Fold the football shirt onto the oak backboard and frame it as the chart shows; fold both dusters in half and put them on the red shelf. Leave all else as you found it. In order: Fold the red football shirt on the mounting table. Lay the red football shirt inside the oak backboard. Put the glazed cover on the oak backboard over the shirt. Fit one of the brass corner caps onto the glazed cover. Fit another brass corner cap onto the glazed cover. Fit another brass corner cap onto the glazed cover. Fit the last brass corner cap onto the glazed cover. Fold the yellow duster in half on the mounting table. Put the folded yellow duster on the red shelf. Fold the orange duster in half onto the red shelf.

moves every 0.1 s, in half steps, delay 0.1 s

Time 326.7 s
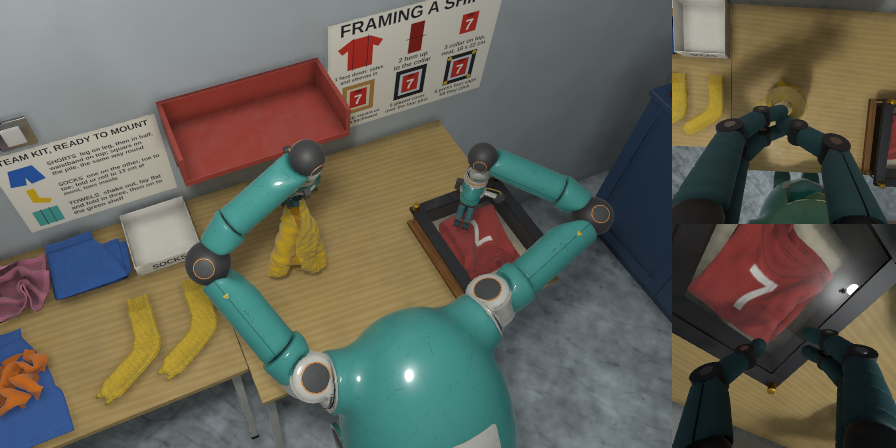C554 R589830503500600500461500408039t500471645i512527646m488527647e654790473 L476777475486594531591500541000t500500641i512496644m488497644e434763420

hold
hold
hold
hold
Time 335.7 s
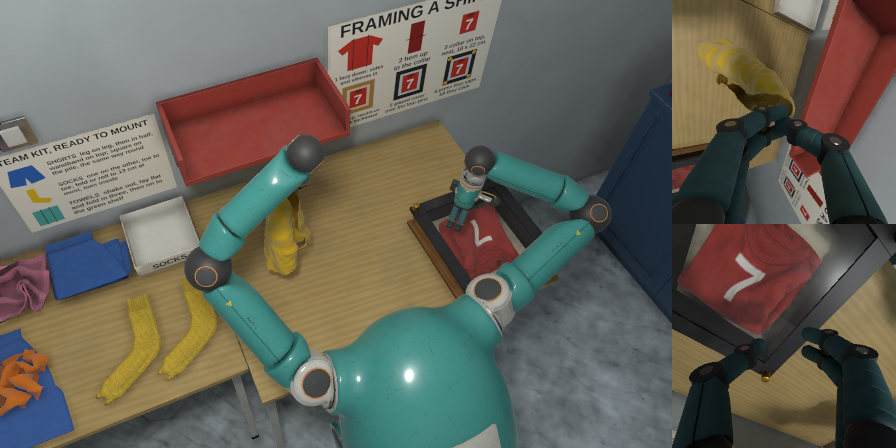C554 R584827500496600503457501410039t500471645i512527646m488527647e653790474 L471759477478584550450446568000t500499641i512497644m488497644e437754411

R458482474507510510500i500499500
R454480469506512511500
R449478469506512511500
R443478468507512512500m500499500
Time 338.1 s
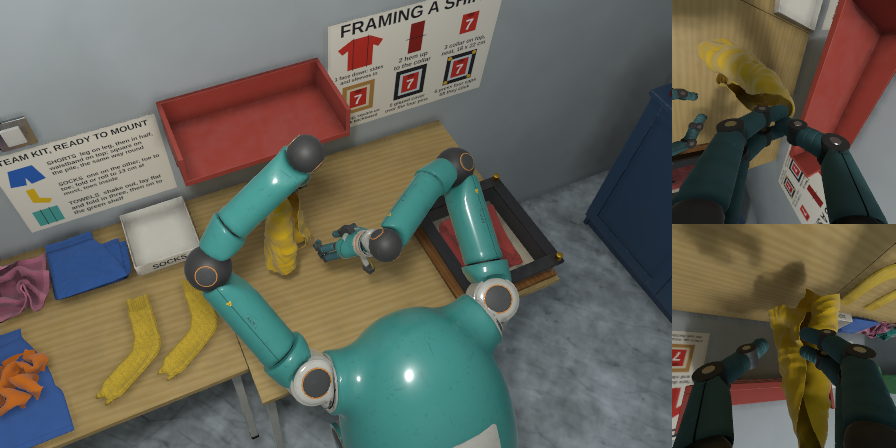C554 R495804465449568553429500430034t500474645i512525646m488525647e569770493 L471759477478584550450446568000t500499641i512497644m488497644e437754411

R465518504
R468518504
R481512502
hold
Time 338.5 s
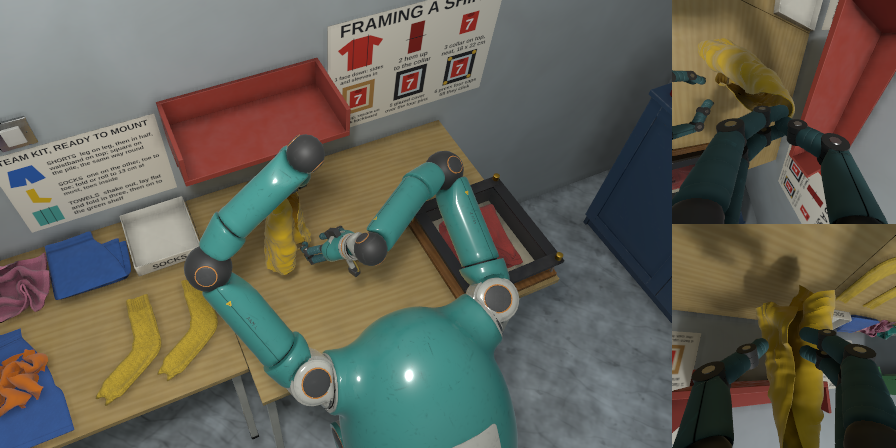C554 R487808466448567553429500430034t500474645i512525646m488525647e563772492 L471759477478584550450446568000t500499641i512497644m488497644e437754411

hold
hold
hold
R497508500500502500500t500499500i500501500m500501500
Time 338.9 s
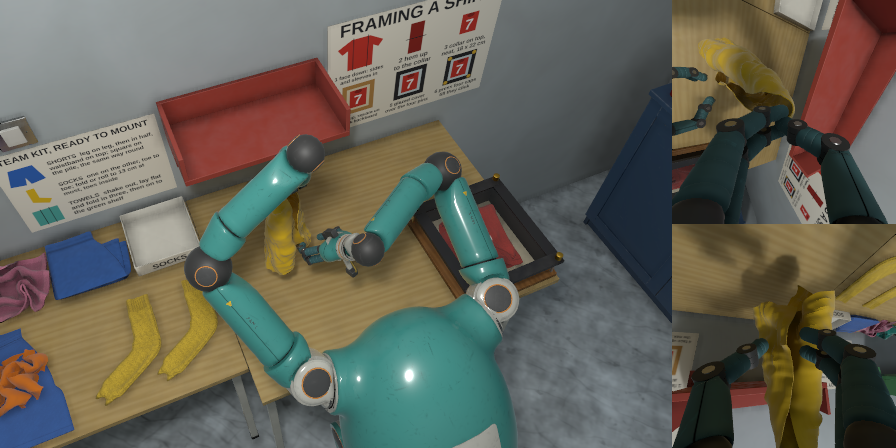C554 R486808466448567553429500430034t500474645i512525646m488525647e563772492 L471759477478584550450446568000t500499641i512497644m488497644e437754411

R494516499500506500500t500497500i500503500m500503500
R490522500500508500500
R488526504498508501500t500497500i500503500m500503500
R485530506498508501500
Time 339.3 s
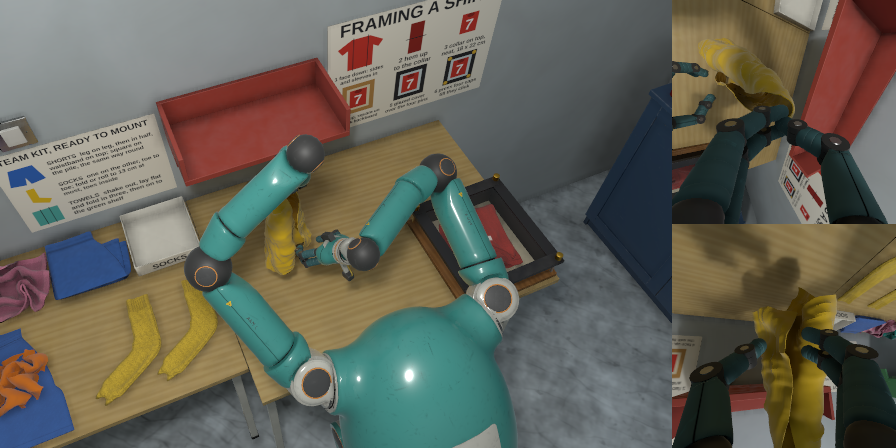C554 R485812466450567555426500433039t500471645i512528646m488528647e560773492 L471759477478584550450446568000t500499641i512497644m488497644e437754411

R486530511500508500500
R485526514
R485522516500502500500
R486516515e500506503
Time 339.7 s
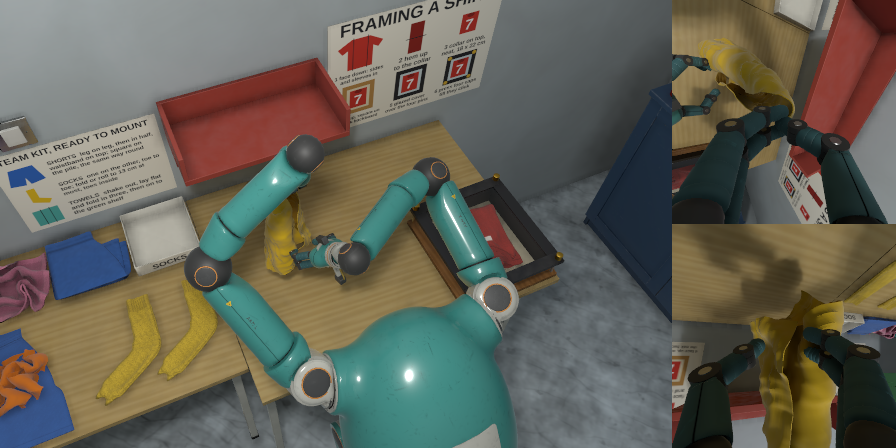C554 R482818468453567557423500437041t500470645i512529646m488529647e557777492 L471759477478584550450446568000t500499641i512497644m488497644e437754411

R490510513
R496504508
hold
hold
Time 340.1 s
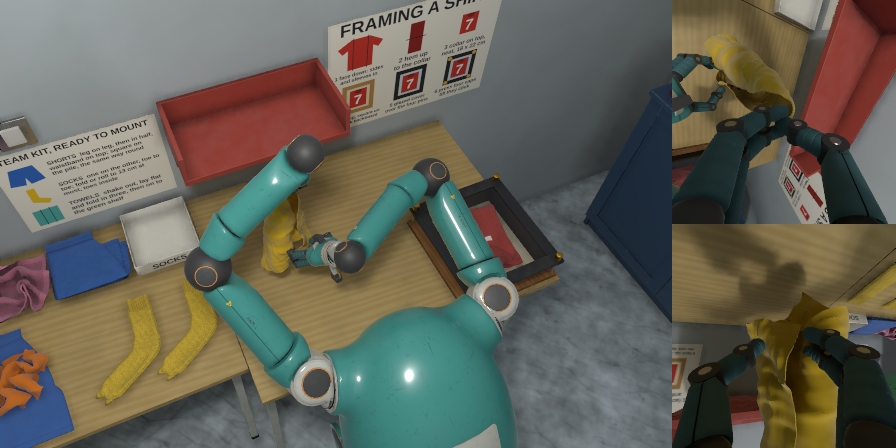C554 R480820471453567557423500437041t500470645i512529646m488529647e557778492 L471759477478584550450446568000t500499641i512497644m488497644e437754411

hold
hold
hold
hold
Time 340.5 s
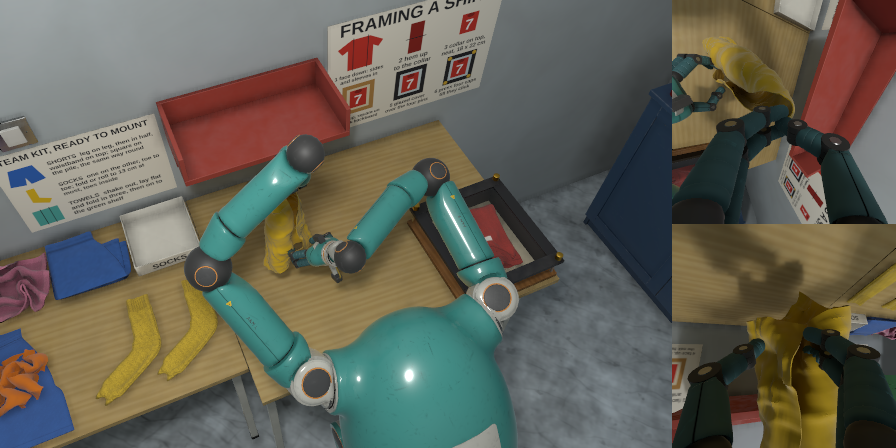C554 R480820471453567557423500437041t500470645i512529646m488529647e557778492 L471759477478584550450446568000t500499641i512497644m488497644e437754411

hold
hold
hold
hold
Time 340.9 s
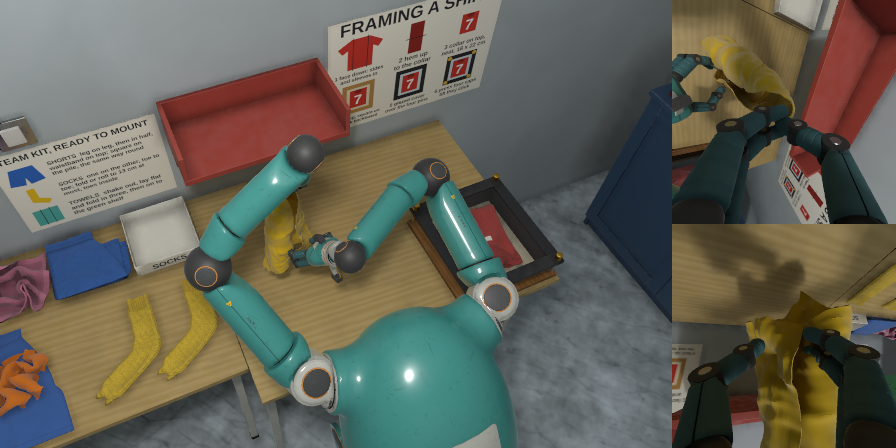C554 R480820471453567557423500437041t500470645i512529646m488529647e557778492 L471759477478584550450446568000t500499641i512497644m488497644e437754411

hold
hold
hold
hold
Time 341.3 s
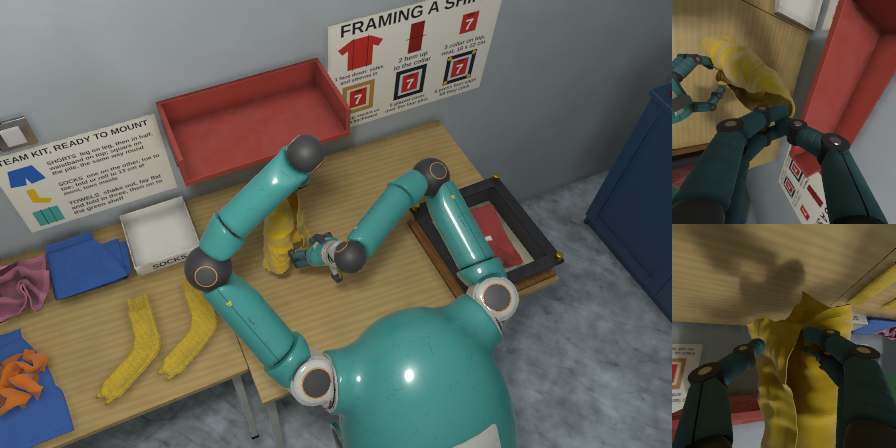C554 R480820471453567557423500437041t500470645i512529646m488529647e557778492 L471759477478584550450446568000t500499641i512497644m488497644e437754411

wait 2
R495502504t500501500i500499500m500499500
R492504506t500503499i500497499m500497499
R490506507t500503500i500497500m500496500
R490506507t500505499i500496499m500495499
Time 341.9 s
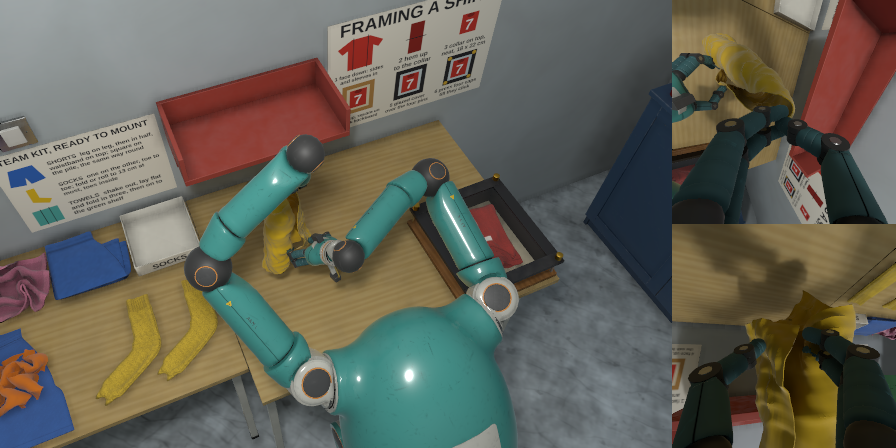C554 R479821472453567557423500437038t500472645i512527646m488527646e556778492 L471759477478584550450446568000t500499641i512497644m488497644e437754411

R494504505t500512497i500491498m500491498
Rt500501500i500499500m500499500
Rt500505499i500496500m500495499
Rt500500502i500499501m500499501
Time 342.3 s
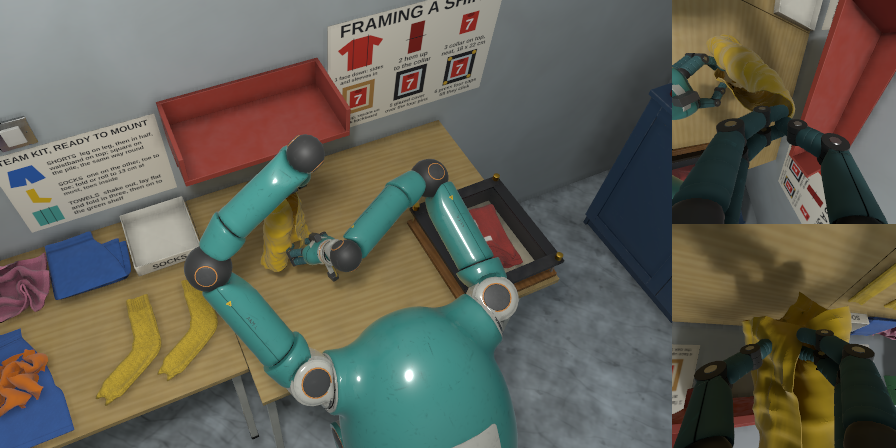C554 R478821473453567557423500437026t500478644i512522645m488522646e556779493 L471759477478584550450446568000t500499641i512497644m488497644e437754411

Rt500497501i500502501m500502501
Rt500506499i500495499m500495499
Rt500500501i500498501m500499501
Rt500505499i500496499m500496499
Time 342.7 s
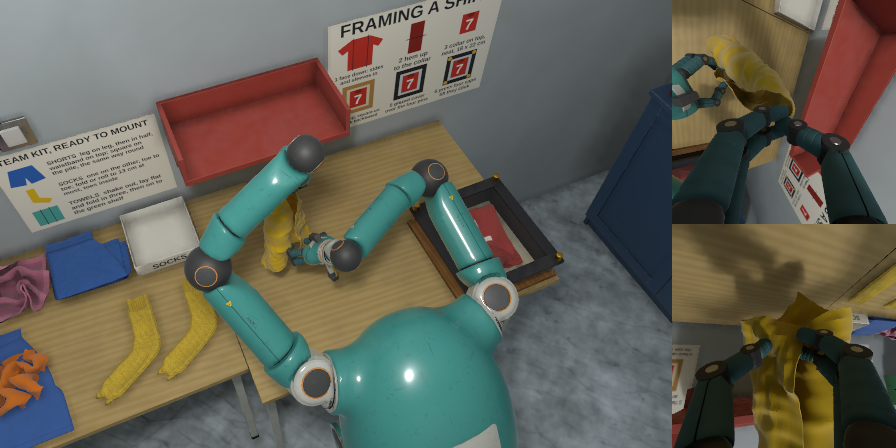C554 R478821472453567557423500437022t500480644i512520646m488519646e556779493 L471759477478584550450446568000t500499641i512497644m488497644e437754411

Rt500498501i500500501m500501501
Rt500502501i500497501m500497501
Rt500503501i500497501m500497501
Ri500496500m500496500
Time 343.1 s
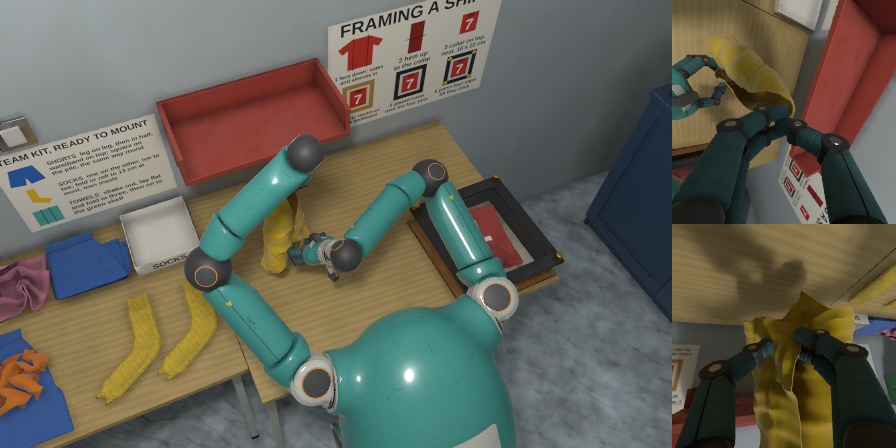C554 R478821472453567557423500437020t500481645i512518647m488518647e556779493 L471759477478584550450446568000t500499641i512497644m488497644e437754411

Rt500505498i500495498m500495498
Rt500511496i500490497m500491497
Rt500519491i500485494m500485494
Rt500521489i500483493m500483493
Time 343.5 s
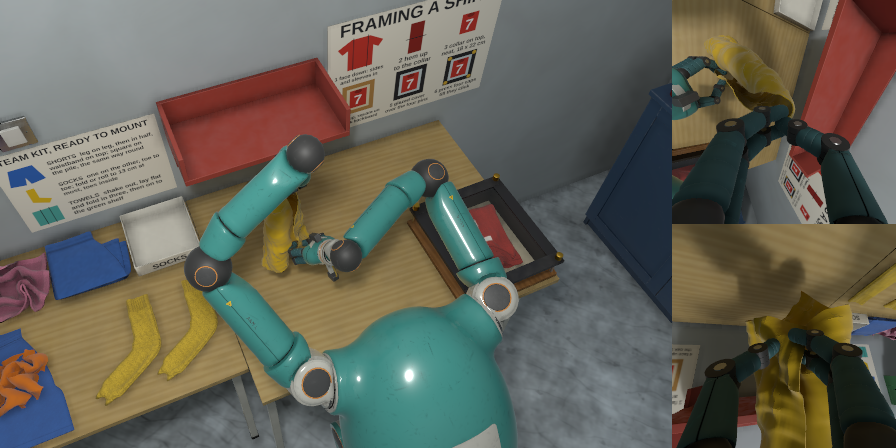C554 R478821472453567557423500437003t500490643i512510645m488511645e556779493 L471759477478584550450446568000t500499641i512497644m488497644e437754411

Rt500516492i500487494m500486494
hold
Ri500491496
Rt500513493m500486494
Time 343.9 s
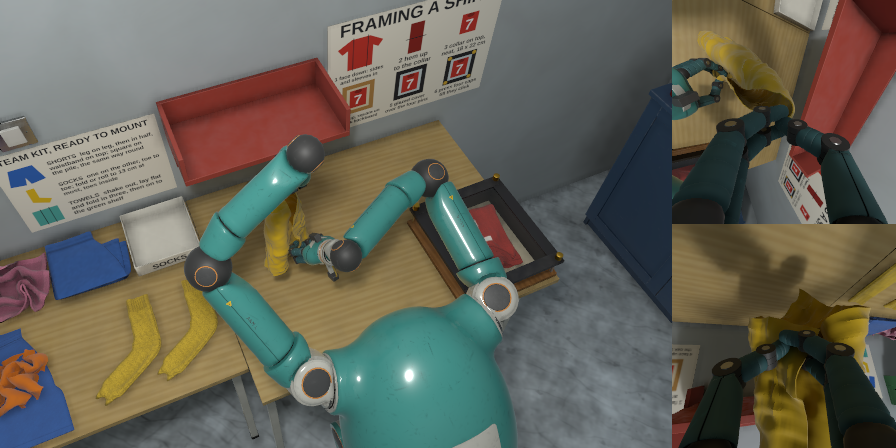C554 R478821472453567557423500437000t500497640i512503642m488507644e556779493 L471759477478584550450446568000t500499641i512497644m488497644e437754411

hold
Ri500490496m500485494
hold
Rt500514492
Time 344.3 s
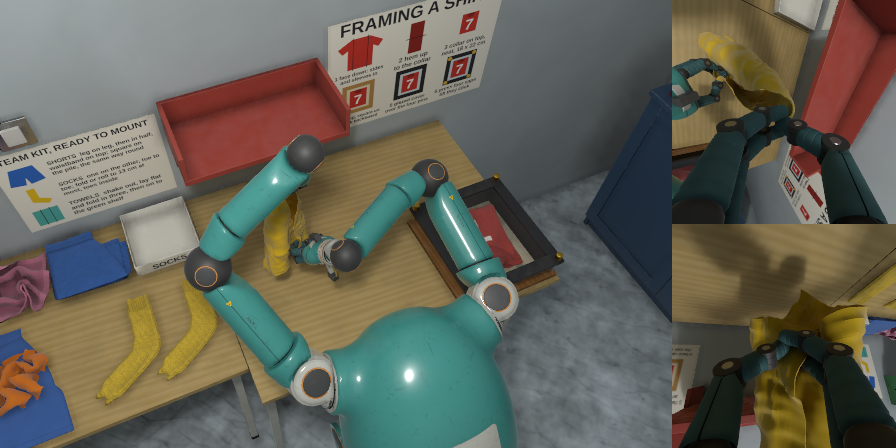C554 R478821472453567557423500437000t500497641i512502643m488507644e556779493 L471759477478584550450446568000t500499641i512497644m488497644e437754411

Ri500490495m500485493
Rt500515492
hold
Rm500484493
Ri500489495
Rt500515491
hold
R503500500t500516491m500483492
R512500506500498497500i500489494
R520498510501496494500 L499500498498500501500
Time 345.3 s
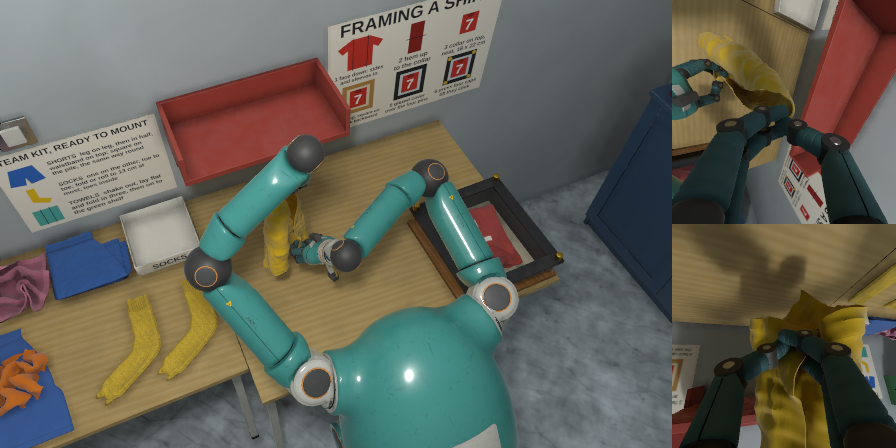C554 R478821472453567557423500437000t500497642i512502643m488507645e556779493 L471759477478584550450446568000t500499641i512497644m488497644e437754411

R526498511502496493500i500488494 L500502497498502501500
R527498510502496493500 L499504496
R526496511501496492500
R528494511501494492500 L498504497498502501500
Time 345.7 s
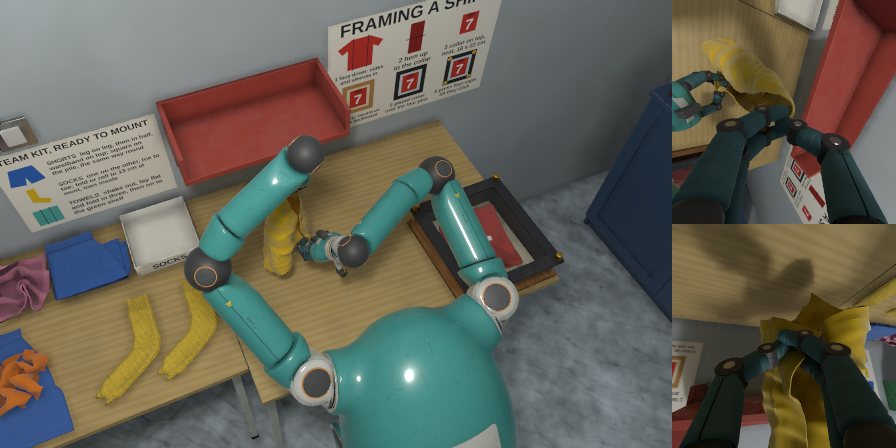C554 R483821475454568557425504434000t500498642i512502643m488507646e561779495 L471759476478584550451446569000t500499641i512497644m488497644e436754411

R531492512503494490500 L498504497
R532490513503494490500 L498506497500502503500
R534488515503494490500t500516490 L496506495500504503500
R538488517503494490500 L498506494
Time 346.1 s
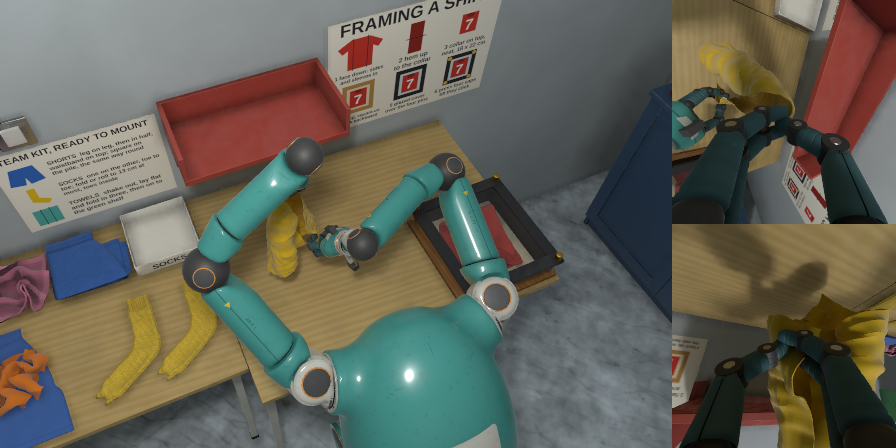C554 R490819477456571556428510431000t500498642i512502644m488507646e567778497 L470760476477584549453446570000t500499641i512497644m488497644e436755411

R538484517503494488500e539488505 L498508494498502501500
R539482518505492486500e542484503 L497510492498504501500
R539480518505492486500e545486503 L497510492500504503500
R540478520504490485500e547488502 L497512492500504503500e492502489
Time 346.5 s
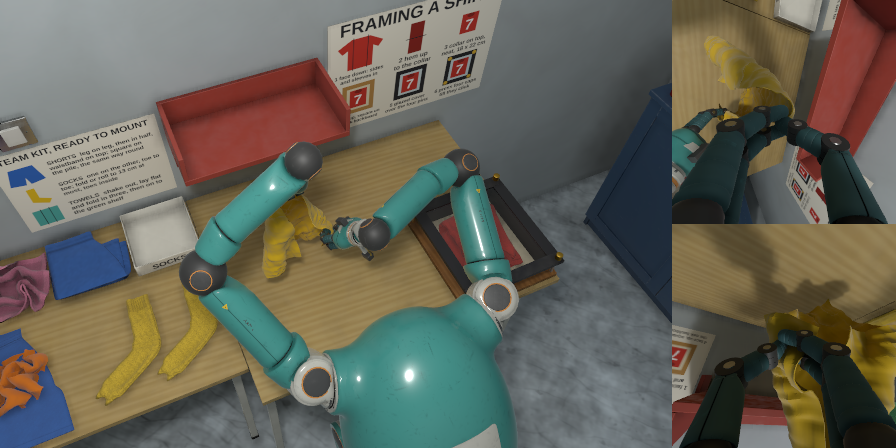C554 R499816481460573555433518428000t500498642i512502644m488507646e576775498 L470762474478584549455446571000t500499641i512497644m488497644e434756410

R543474520506486481500 L496514491497506502500
R543468520506484478500 L494514489497506502500
R544462522506482475500 L494520489497506502500
R544456525507480472500 L494522489495506504500
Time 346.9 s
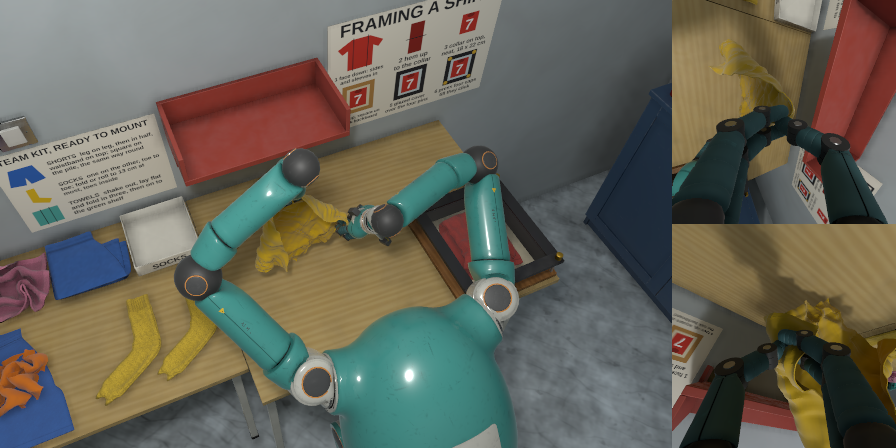C554 R508810485465576554444529423000t500498642i512502644m488507646e587773498 L469765472478584549459446574000t500499641i512497644m488497644e431757408

R542452523508480474500 L493522488496508505500
R534450519506480475500 L493522488498508504500
R524452512508480474500 L494520489497506502500
R516454508508478474500 L493518490497506502500
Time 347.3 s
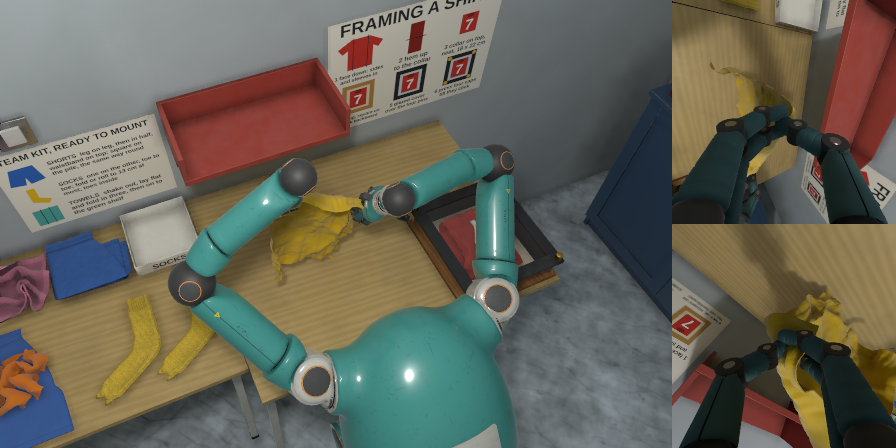C554 R517800490472580553463542417000t500498642i512502644m488507646e595770497 L467770470478584549465447577000t500499641i512497644m488497644e428760406

R505460504506476478500 L493516490498508504500
R501464502506474481500 L494512492498506504500
R500466500506474481500e497484490 L495510494498506504500
R498468501505476484500 L494510495498506504500
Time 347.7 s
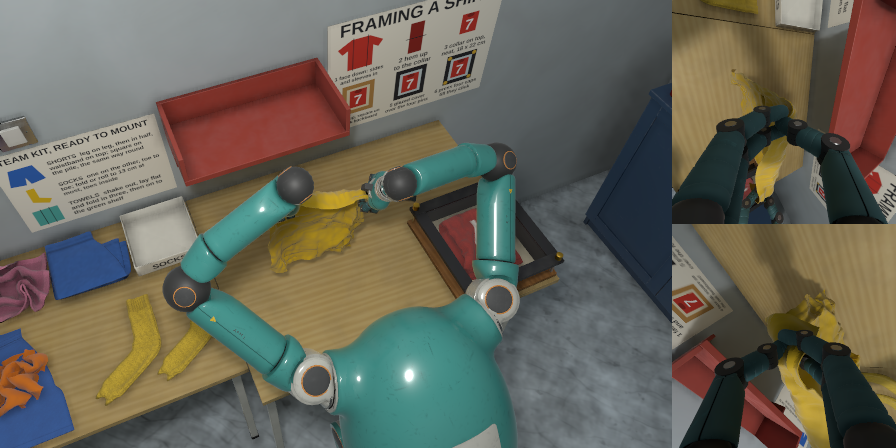C554 R520791491476582552487550415000t500498642i512502644m488507646e594767495 L466773468478585548470447579000t500499641i512497644m488497644e426762404

R497472500505476486500 L494508495497506502500
R497476500505478486500 L495508494498504501500
R500476500503480488500 L496508495500504503500
R500478500503482488500 L495506496500504503500
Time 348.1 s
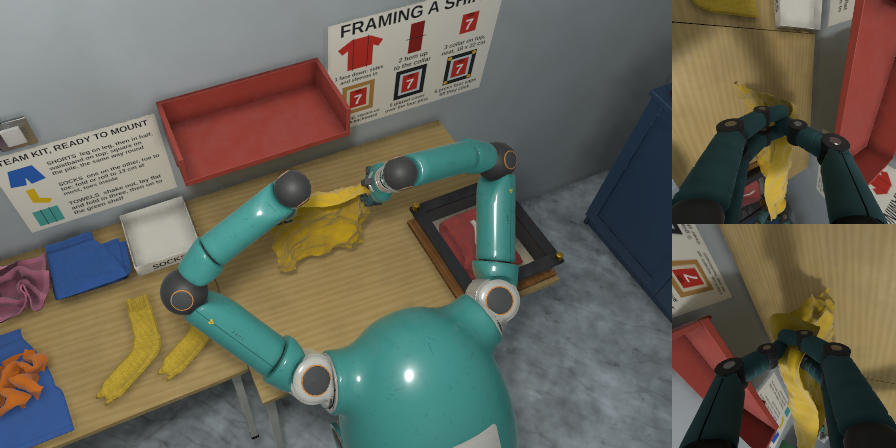C554 R519785491477583551508554416000t500498642i512502644m488507646e593764493 L465775467478585548475448581000t500499641i512497644m488497644e424763403

R498480501503484488500 L496504498500504503500
R497482500503484490500 L498504497498504501500
R497484500503486490500 L498504497498504501500
R497486500503486490500 L498502497500504503500
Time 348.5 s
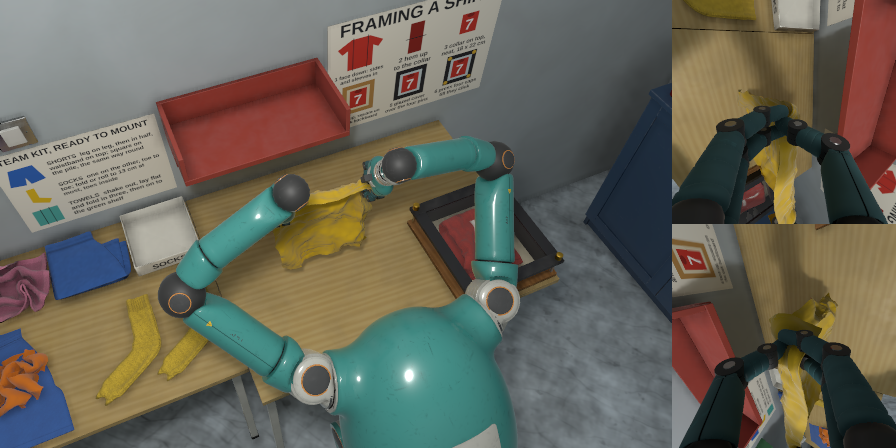C554 R519780491478584549524554419000t500498642i512502644m488506646e592763492 L464776466478585548478448582000t500499641i512497644m488497644e423764402

R497486500501488492500 L496502498500504503500
R500488500501490494500
R500494500502494496500
R500498500
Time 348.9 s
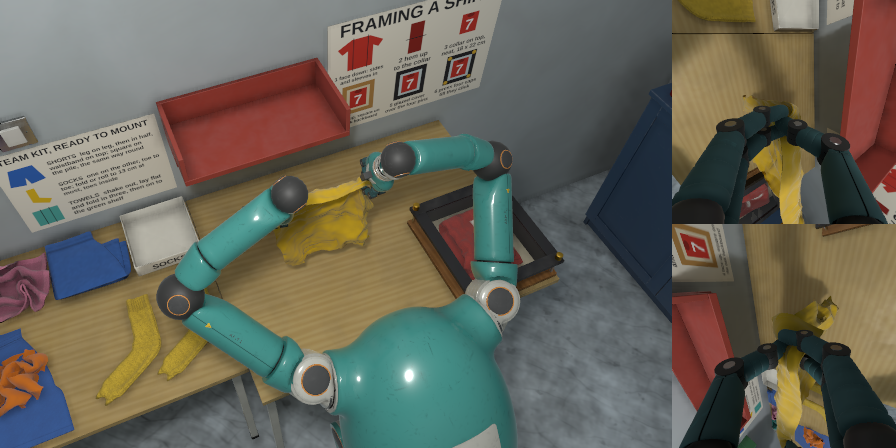C554 R519777491478585548535553422000t500498642i512502644m488506646e590762492 L463777465478585548481448583000t500499641i512497644m488497644e423764401

hold
hold
hold
hold
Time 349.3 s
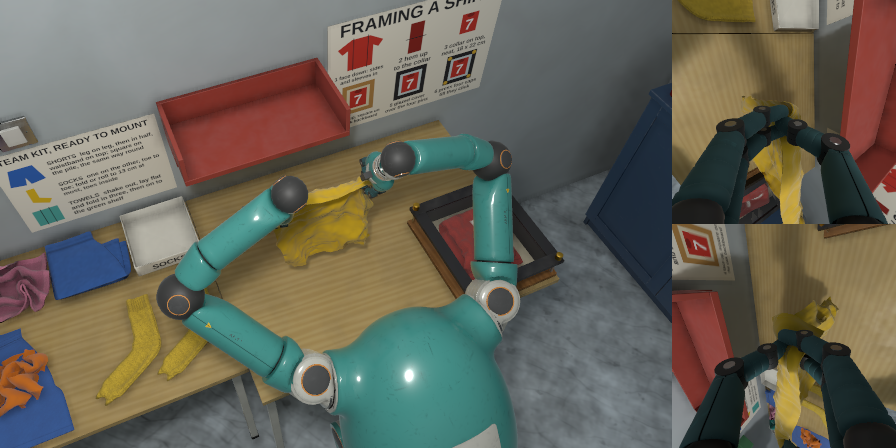C554 R519777491479585548536553423000t500498642i512502644m488506646e590762491 L463777465478585548481448583000t500499641i512497644m488497644e423764401

hold
hold
hold
hold
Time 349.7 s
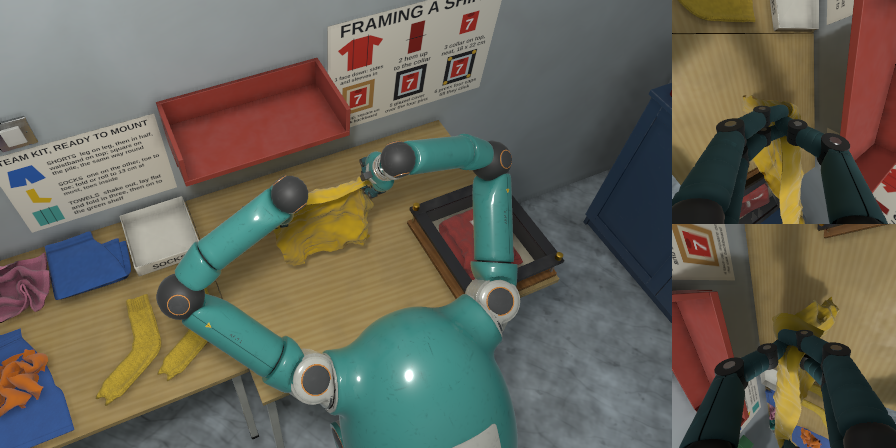C554 R519777491479585549536553423000t500498642i512502644m488506646e590762491 L463777465478585548481448583000t500499641i512497644m488497644e423764401

hold
R505508494498500501500 L501508492
R510516490 L504516485497500500500
R512520489497500500500 L504520485
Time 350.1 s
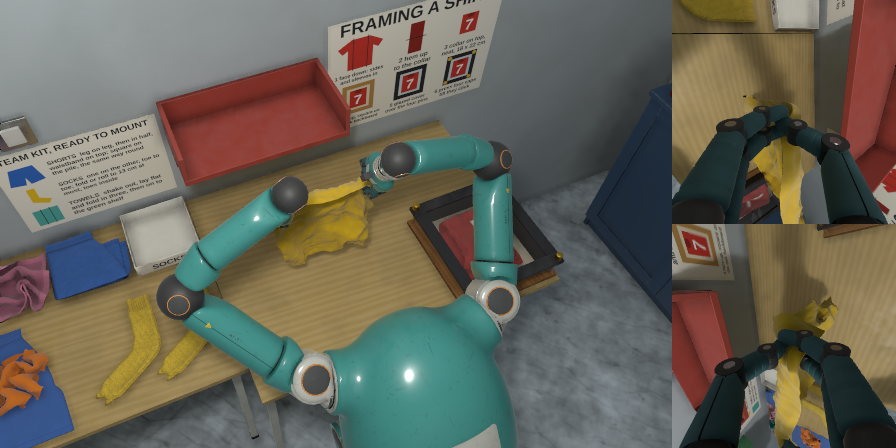C554 R519778490478585548535553423000t500498642i512502644m488506646e590762492 L464778465478585548481448583000t500499641i512497644m488497644e422765401

R510520490 L504520485
R509522488e511502502 L502520486499500498500
R509522488499500498500 L502522486497500500500
R508524491497500500500 L502524489497502500500
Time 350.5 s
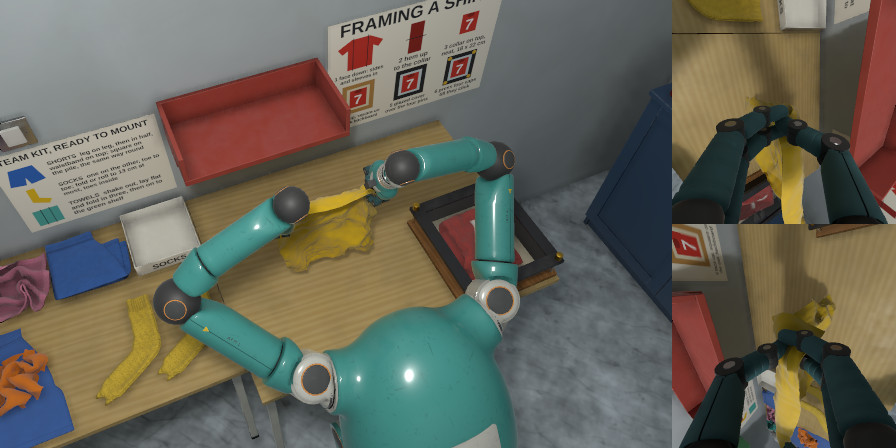C554 R521782487478586547536552422000t500498642i512502644m488506646e592763492 L464782461478586547480449584000t500499641i512497644m488497644e421766399

R506526495497500500500 L501524492497502500500e493506488
R504526499496500498500 L499526496496500498500e494504489
R502528503496500498500 L500528500
R499530508 L496530508497500500500
